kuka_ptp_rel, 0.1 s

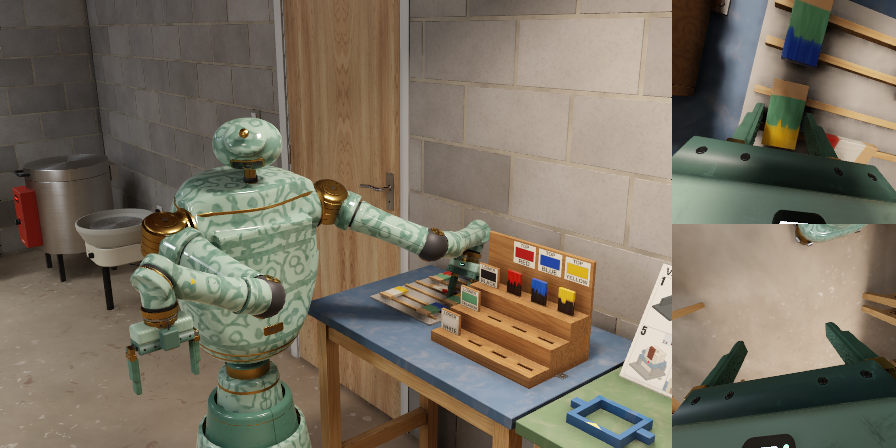R joints 79 -23 61 117 30 158 25, 407 -399 995, 0 0 -100, 0 100 0, 110. L joints 68 38 108 68 -27 -131 27, 193 652 805, 1 -38 -93, -100 -3 0, 54. Torso joints 291. Base. Camera 1594 -861 1663, -77 57 -29, 60 80 -3

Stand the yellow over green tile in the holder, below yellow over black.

L: GRIP(35.0)
